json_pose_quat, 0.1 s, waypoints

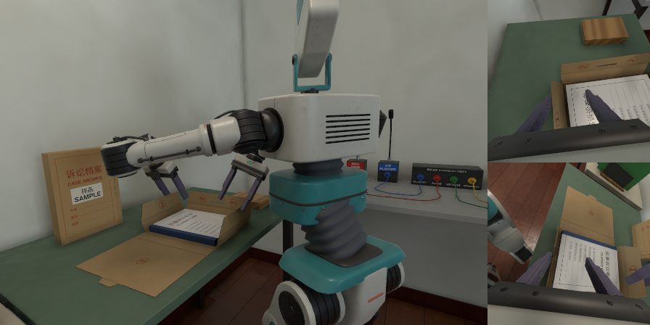R 287 165 113, -3 58 -82, 80 51 33, 84. L 535 296 102, 24 -44 -87, -84 -53 3, 84. Base. Camera -534 579 407, 86 -49 -17, -50 -87 -3
{"right": {"position": [0.287, 0.165, 0.113], "rotation": [0.148, -0.419, -0.856, -0.265], "gripper": 0.084}, "left": {"position": [0.535, 0.296, 0.102], "rotation": [0.138, 0.848, -0.462, 0.219], "gripper": 0.084}, "base": [0.000, 0.000, 0.000]}

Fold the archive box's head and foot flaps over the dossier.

{"right": {"position": [0.312, 0.180, 0.117], "rotation": [0.143, -0.417, -0.855, -0.273]}, "left": {"position": [0.509, 0.280, 0.104], "rotation": [0.137, 0.849, -0.472, 0.196]}}
